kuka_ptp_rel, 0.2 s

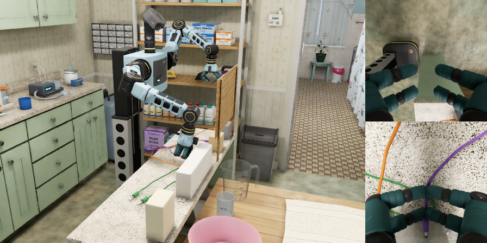R joints 97 71 -118 79 -82 81 95, 428 -487 894, -20 0 -98, -1 100 0, 0, tips 19 -5 109, 19 7 109, -19 6 108, -19 -6 108. L joints 11 131 -12 133 -58 65 27, 328 338 1056, 0 0 -100, 100 0 0, 22, tips 19 19 109, 19 -19 109, -19 -19 109, -19 19 109. Torso joints 726. Base. Camera 905 -1812 1563, -32 89 -33, 94 34 1

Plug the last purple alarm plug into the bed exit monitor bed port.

R: PTP_REL {A1 -0.40, A2 -1.13, A3 0.21, A4 -1.47, A5 0.51, A6 0.01, A7 -0.42}
L: PTP_REL {A1 -0.15, A2 -0.03, A3 0.09, A4 -0.09, A5 -0.01, A6 0.00, A7 0.00}
L: GRIP(21.5)
